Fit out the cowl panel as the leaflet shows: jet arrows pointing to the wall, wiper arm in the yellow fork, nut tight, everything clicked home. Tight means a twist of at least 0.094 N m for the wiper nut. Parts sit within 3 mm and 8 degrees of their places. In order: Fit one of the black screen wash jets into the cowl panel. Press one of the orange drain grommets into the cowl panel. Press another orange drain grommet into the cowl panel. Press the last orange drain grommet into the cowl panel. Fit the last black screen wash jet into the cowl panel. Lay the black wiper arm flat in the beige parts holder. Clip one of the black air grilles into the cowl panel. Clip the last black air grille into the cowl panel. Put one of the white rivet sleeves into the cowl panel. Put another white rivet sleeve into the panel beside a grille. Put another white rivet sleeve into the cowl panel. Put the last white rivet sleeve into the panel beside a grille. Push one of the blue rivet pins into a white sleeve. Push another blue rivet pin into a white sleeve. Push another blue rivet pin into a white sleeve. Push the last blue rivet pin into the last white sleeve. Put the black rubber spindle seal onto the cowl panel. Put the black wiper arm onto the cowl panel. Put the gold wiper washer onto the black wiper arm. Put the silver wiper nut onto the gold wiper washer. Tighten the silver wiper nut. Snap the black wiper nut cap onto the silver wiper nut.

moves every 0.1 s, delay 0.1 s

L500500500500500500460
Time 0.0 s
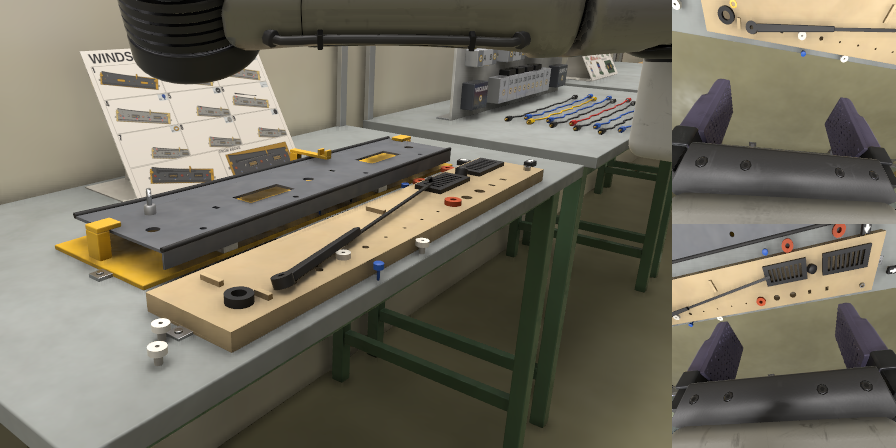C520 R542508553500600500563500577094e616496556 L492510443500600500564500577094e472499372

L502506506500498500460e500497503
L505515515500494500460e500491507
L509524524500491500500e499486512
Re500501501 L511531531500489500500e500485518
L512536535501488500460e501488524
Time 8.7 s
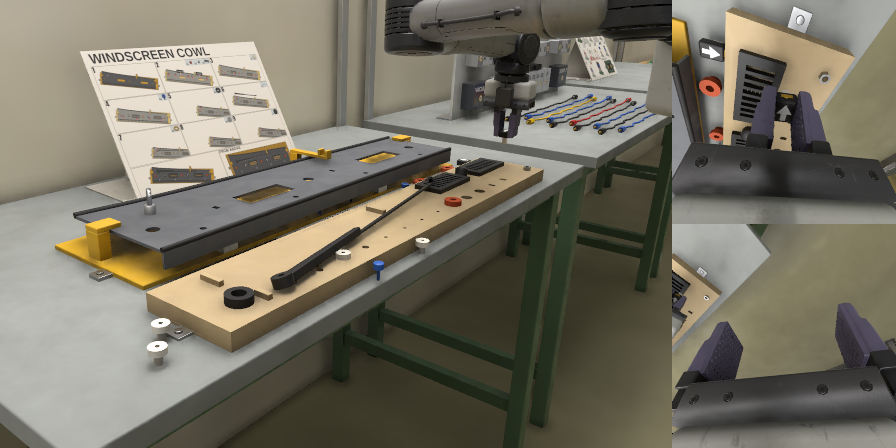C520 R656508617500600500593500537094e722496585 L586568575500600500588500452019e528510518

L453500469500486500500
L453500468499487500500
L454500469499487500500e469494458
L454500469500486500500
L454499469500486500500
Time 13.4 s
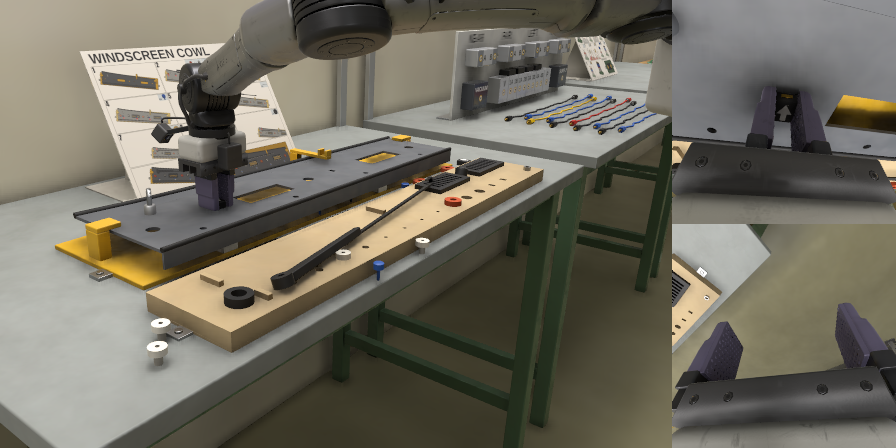C520 R656508617500600500593500537094e722496585 L454578485500600500562500578019e501501426

L500500501500500500515
L500500501500500500510
hold
hold
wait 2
L500500499
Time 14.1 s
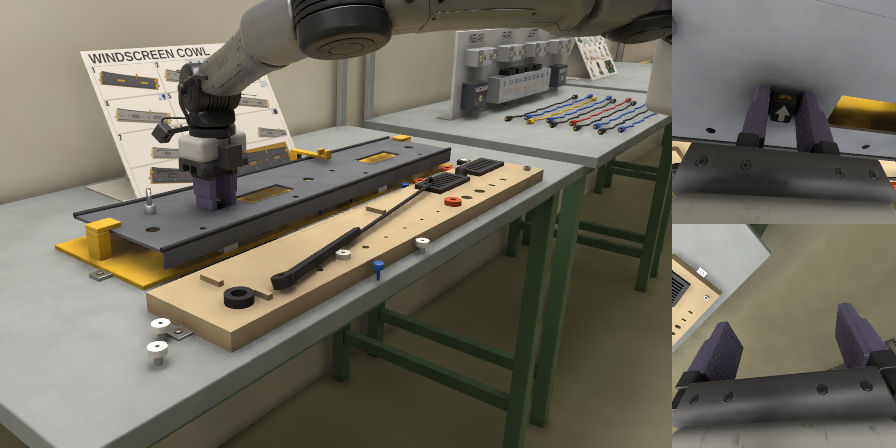C520 R656508617500600500593500537094e722496585 L454578485500600500562500578029e500501426

hold
hold
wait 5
L500492499
L503485500500500500516
L515481504
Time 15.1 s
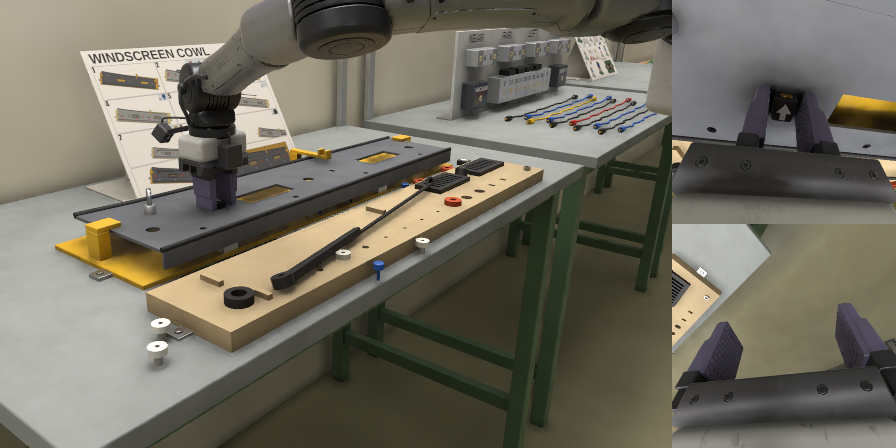C520 R656508618500600500593500537094e722496585 L454576485500600500562500578029e501500424

L530484508
L543489512
L549495514
L552499514
L552500514
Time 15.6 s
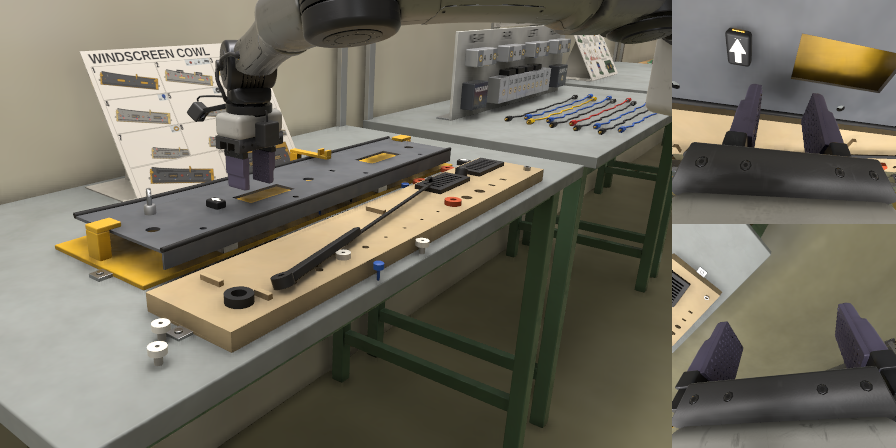C520 R656508617500600500593500537094e722496585 L470570489500600500562500578045e502498419

L552500514
L552500515
L553500515
L552501515
L552500515
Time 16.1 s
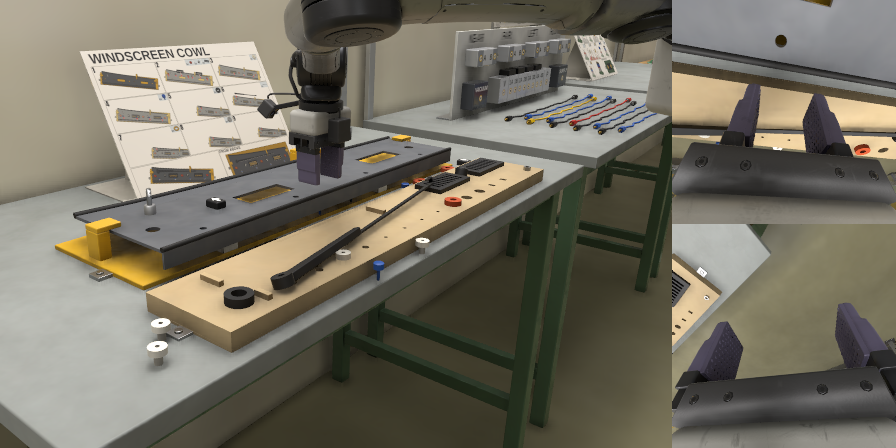C520 R656508617500600500593500537094e722496585 L500570497500600500562500578045e502498421

L552500514
L552500514
L552500514
L552500515e493510530
L552500515e494510536
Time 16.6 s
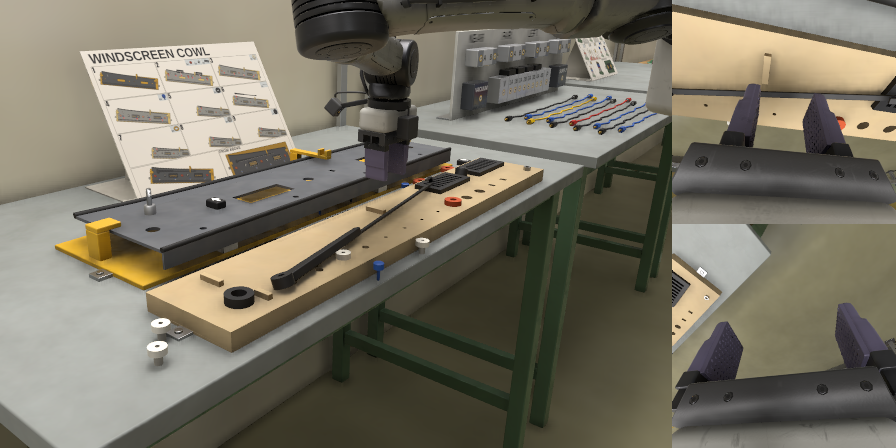C520 R656508617500600500593500537094e722496585 L527570505500600500562500578045e499504433

L549500514
L547502512
L538504510
L527506508
L514504504
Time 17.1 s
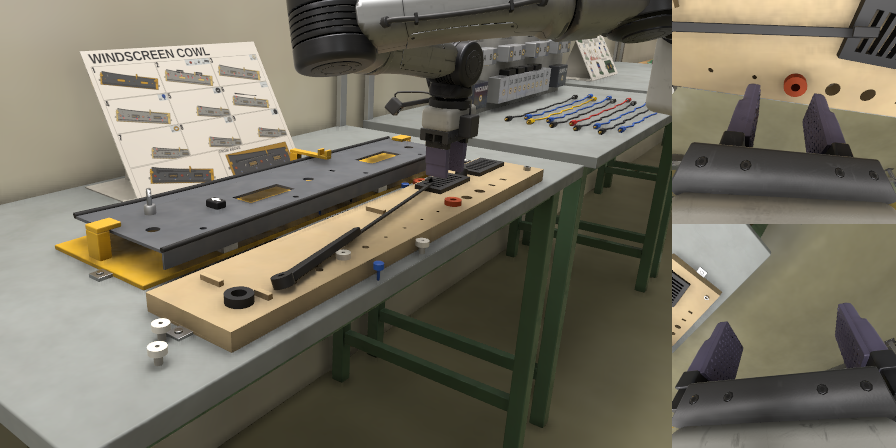C520 R656508618500600500593500537094e722496585 L550571511500600500562500578045e498511451

hold
hold
hold
L500509500
L500518500
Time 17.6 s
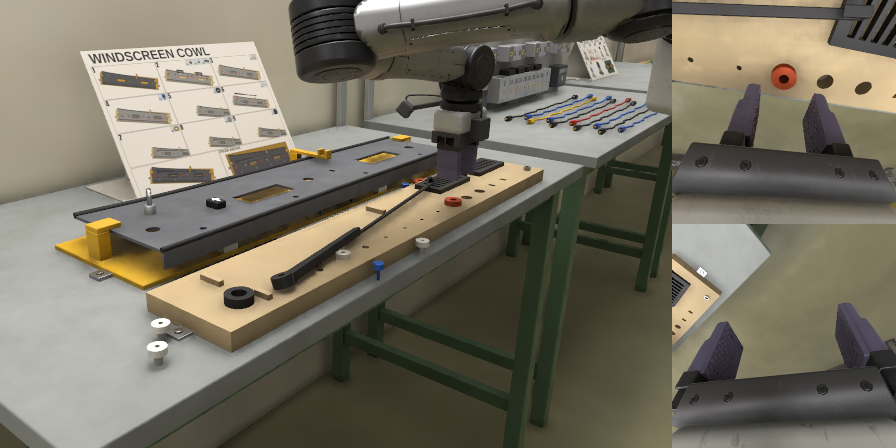C520 R656508617500600500593500537094e722496585 L553571512500600500562500578045e499511452

L500524500
L499523500
L499520500
L500515500
L500508500
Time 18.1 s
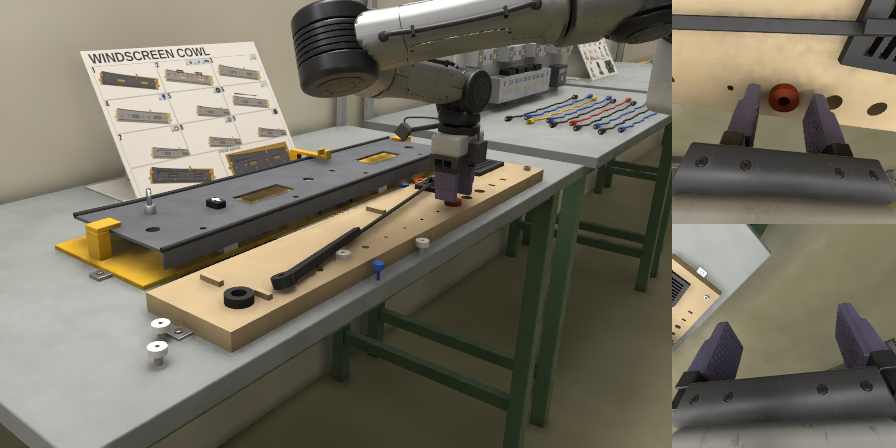C520 R656508617500600500593500537094e722496585 L552583512500600500562500578045e500516453

hold
L500500499
L500500499500500500460
L500500500500500500460
L500500500500500500460
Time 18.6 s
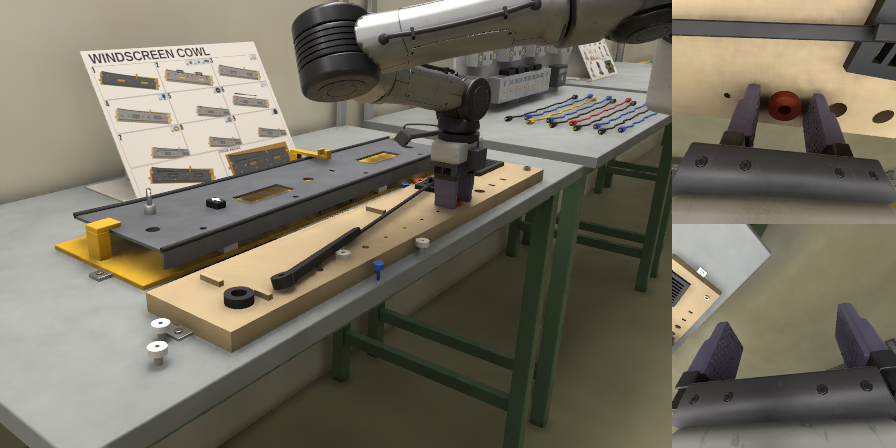C520 R656508617500600500593500537094e722496585 L552584511500600500562500578044e500516453

L500500500500500500461
L500500500
hold
hold
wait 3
L500491500
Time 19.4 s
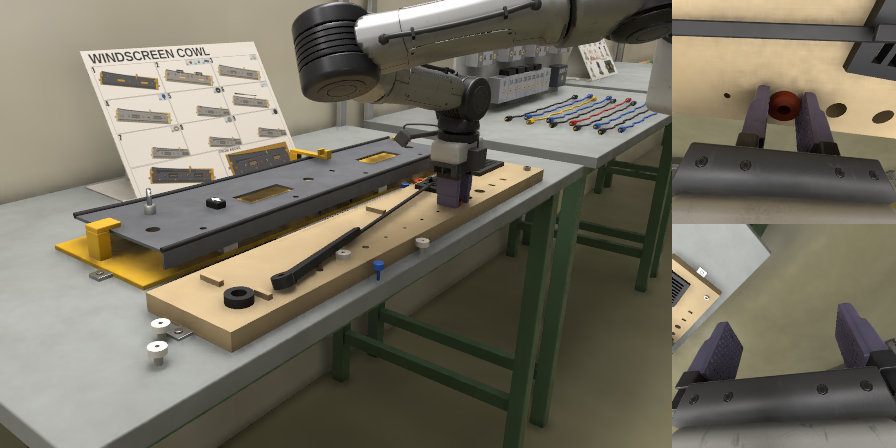C520 R656508617500600500593500537094e722496585 L552584512500600500562500578029e500516453

L500481500
L500474500e497486499
L497472499
L485475494
L471481487
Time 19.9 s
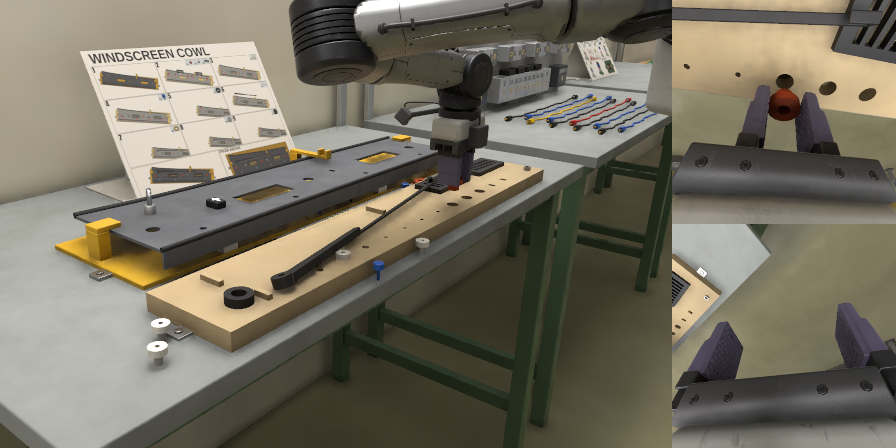C520 R656508618500600500593500537094e722496585 L550572511500600500562500578029e498510449

L459488481
L453494478
L450498477
L449499477
L449499477
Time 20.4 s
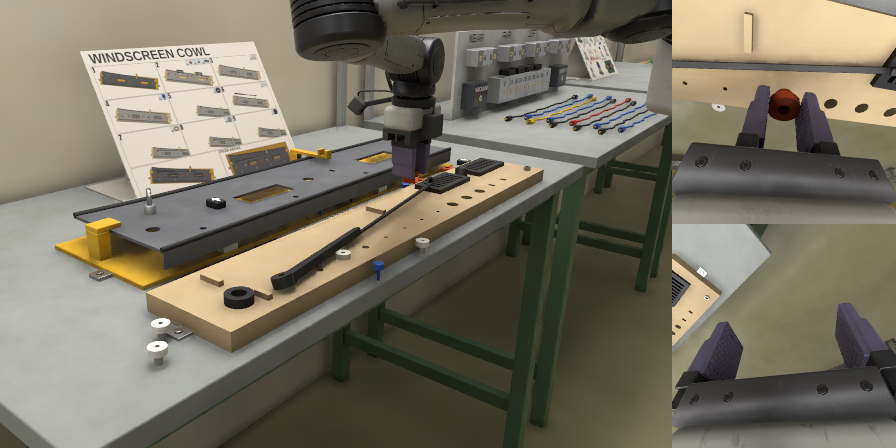C520 R656508617500600500593500537094e722496585 L526569500501600500562500578029e501500425

L450498478
L450498478
L450499478
L450499477
L450499477e507495483
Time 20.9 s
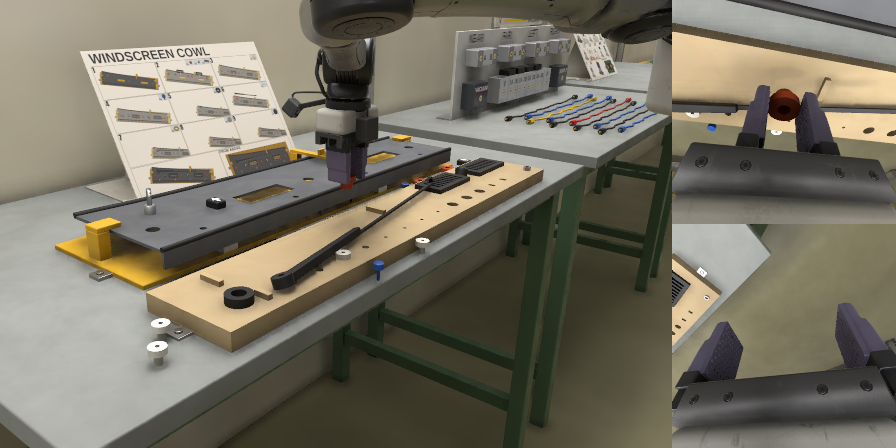C520 R656508617500600500593500537094e722496585 L502568489501600500562500578029e505495413

L450499477e506498487
L450499478
L450499478
L450498478
L450498477
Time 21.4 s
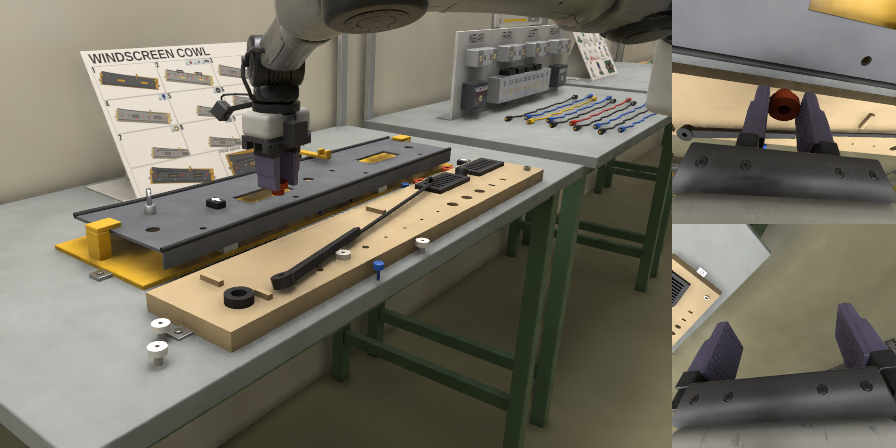C520 R656508617500600500593500537094e722496585 L473567476501600500562499578029e507493408

L450499477
L450499478
L450499478
L451500479
L455501480
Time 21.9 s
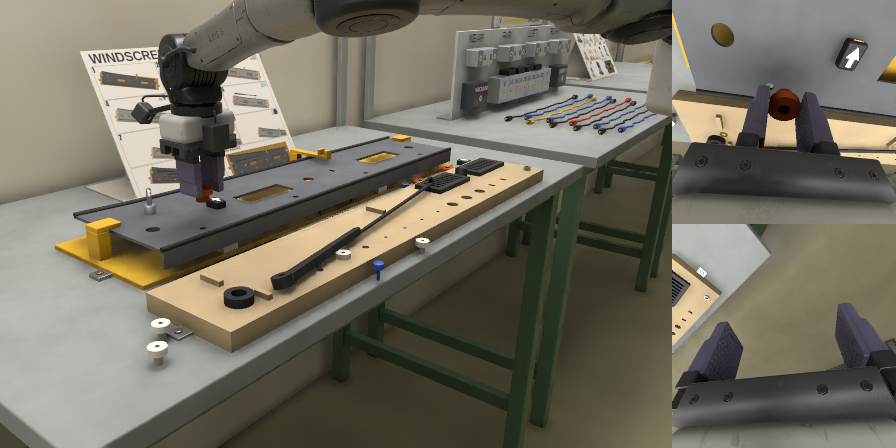C520 R656508617500600500593500537094e722496585 L450567466501600500562499578029e506494411

L464503484
L474505489
L486505495
hold
hold
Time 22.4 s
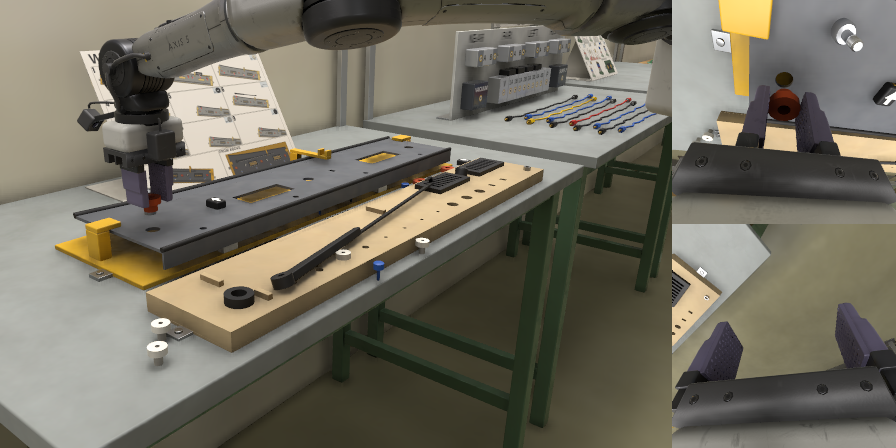C520 R656508617500600500593500537094e722496585 L435568459500600500562500578029e502498419

hold
L500500500
hold
L500504500
L500510500
L500515500
L501515500500500501500
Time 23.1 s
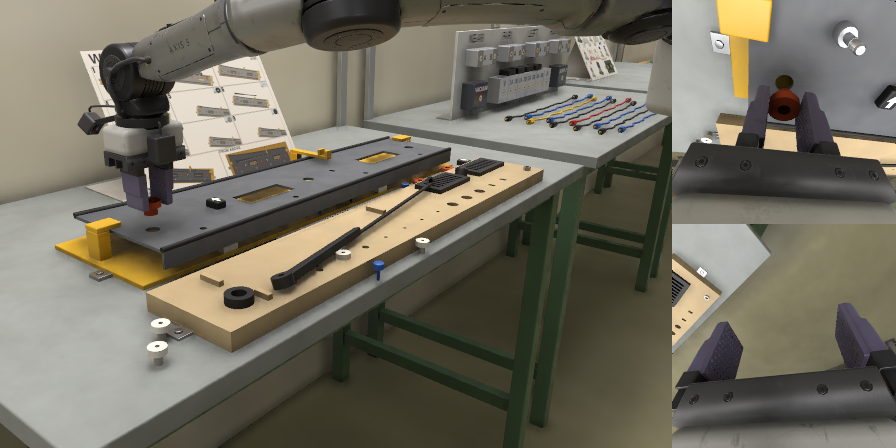C520 R656508617500600500593500537094e722496585 L435571459500600500562500578029e502499420

L501513500
L500512500
L499511500
L500511500
L500509500
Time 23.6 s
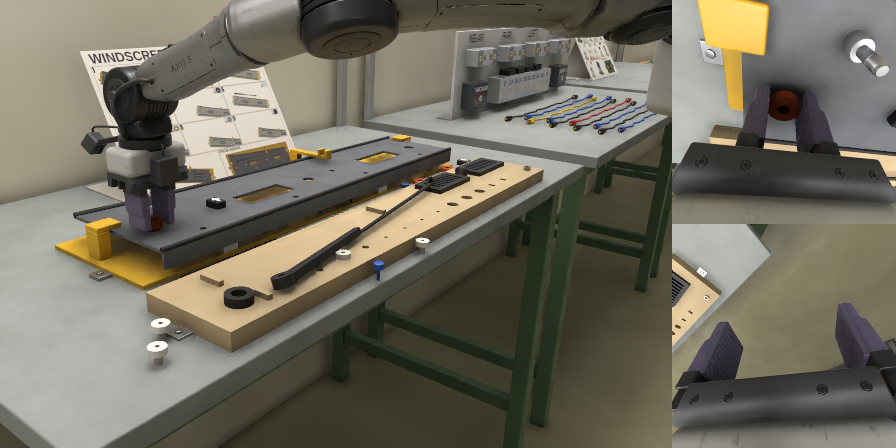C520 R656508617500600500593500537094e722496585 L435577459499600500562500578029e502500422

hold
hold
L500502500
L500499500
hold
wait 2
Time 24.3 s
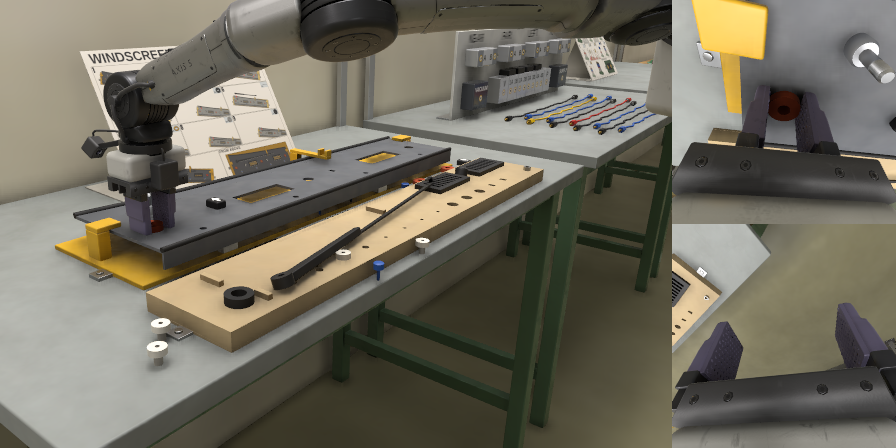C520 R656508617500600500593500537094e722496585 L436578459500600500562500578029e501501422

hold
hold
L500500500500500500515
L500500500500500500510
hold
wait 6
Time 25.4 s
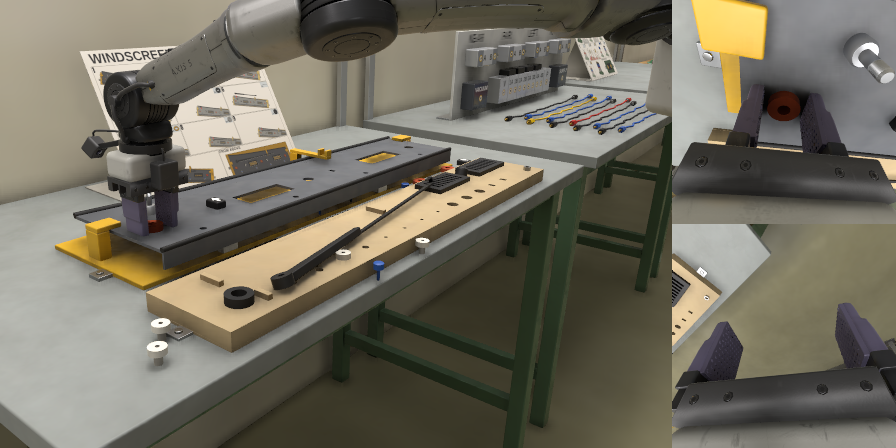C520 R656508617500600500593500537094e722496585 L436578459499600500562500578039e501501422

hold
L500494500
L502488502500500500506
L512484511
L524485522
L535490531
L540496536
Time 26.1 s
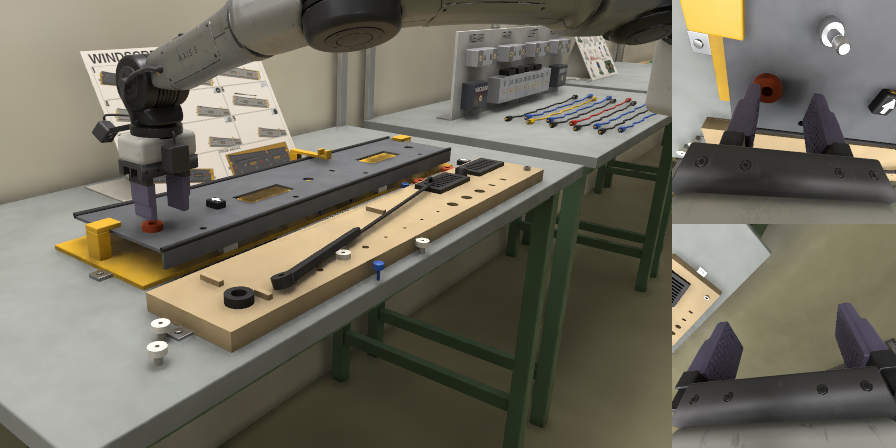C520 R656508617500600500593500537094e722496585 L440572464499600500562500578045e503498418

L542500538
L543501539
L543501539
L542501538
L542501538
